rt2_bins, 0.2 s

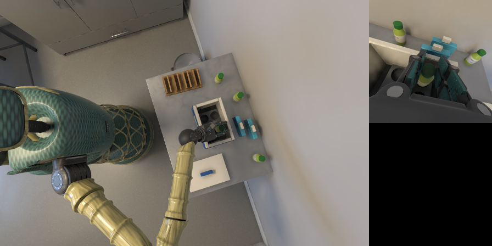R 792 -76 144, 80 15 -59, 18 -98 0, 31. Base. Camera 599 -111 1154, 0 8 -100, 99 -12 -1

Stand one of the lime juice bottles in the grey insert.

0 129 129 120 128 128 128 209 128 128 128
